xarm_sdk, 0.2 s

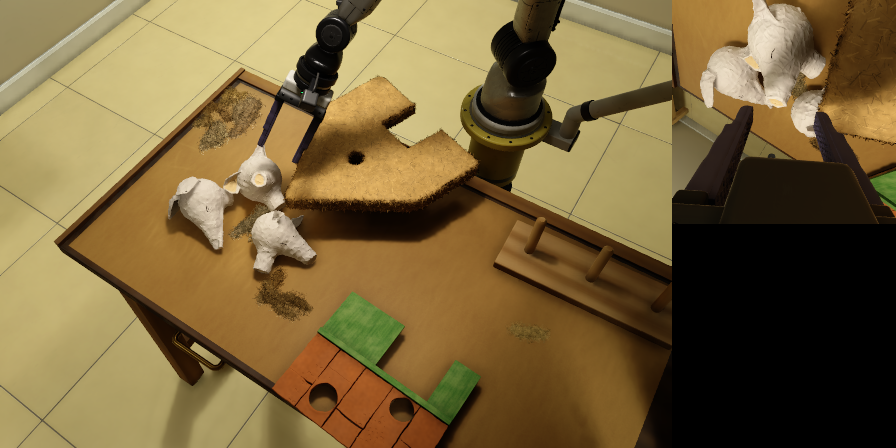R 344 -288 169, 44 -25 -86, -26 89 -38, 56. Camera 872 216 983, -45 -33 -83, -56 83 -3
arm.set_servo_cartesian([344.0, -288.1, 169.1, -156.0, 19.0, -155.5])
arm.set_gripper_position(595)

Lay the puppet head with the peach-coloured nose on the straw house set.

arm.set_servo_cartesian([345.6, -289.5, 167.0, -156.0, 19.0, -155.7])
